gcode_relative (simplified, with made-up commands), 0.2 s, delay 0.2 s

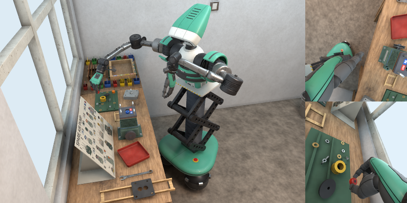R 579 -427 70, 9 -15 -99, 87 49 0, 8, tips 15 29 124, 16 61 126, 7 45 63, -10 41 56, -22 41 52. L 413 98 266, 32 -72 -61, 24 -56 79, 11, tips 69 -88 87, 29 -110 120, 5 -117 127, -18 -109 121, -42 -93 104. Base. Camera 1248 1113 1057, -50 -66 -56, -78 63 -4

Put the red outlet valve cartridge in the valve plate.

T1 G91 G1 X2.0 Y26.9 Z37.9 A-0.1 B-0.1 C-1.7 S0.0
T1 M100 (index) -0.4 -1.1 -1.1
T2 G91 G1 X0.0 Y0.0 Z0.0 A0.0 B0.0 C0.0 S10.5
